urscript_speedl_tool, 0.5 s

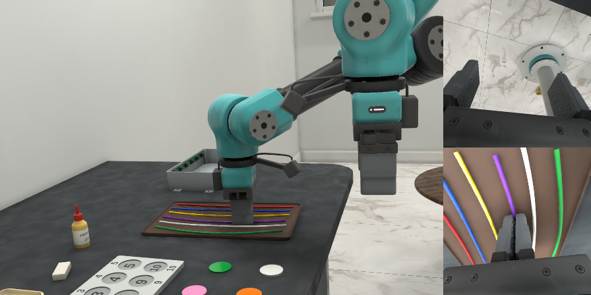R 14 333 901, 1 100 0, -14 0 -99, 3. L 179 180 613, 0 100 0, 23 0 97, 94. Camera 350, -2 21 98, 100 8 0

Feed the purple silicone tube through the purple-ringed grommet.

speedl(in_tool([0.006, -0.013, -0.120, 0.00, 0.00, 0.02]), a=5) # right
rq_move(254) # right
speedl(in_tool([0.000, 0.000, 0.000, 0.00, 0.00, 0.00]), a=5) # left
rq_move(0) # left
